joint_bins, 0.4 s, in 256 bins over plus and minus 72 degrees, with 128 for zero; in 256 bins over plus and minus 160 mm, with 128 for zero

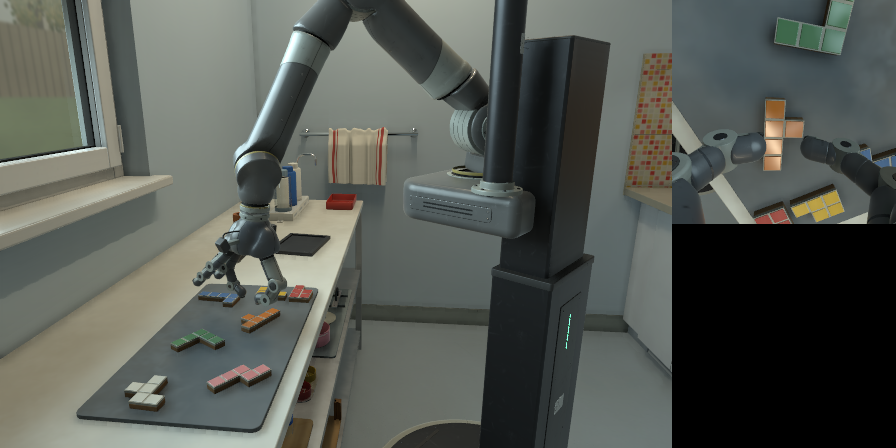R joints -55 41 6 112 -20 24 54, 319 457 73, 7 9 -99, 97 22 8, 29, tips 0 -28 158, 30 125 157, 0 25 160, -30 125 157. Torso joints 808. Camera -468 965 479, 69 -67 -26, -70 -72 -1

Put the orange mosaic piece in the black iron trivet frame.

125 134 127 120 126 138 127 49 128 128 128 128 128 128 128 128 128 128 128 128 128
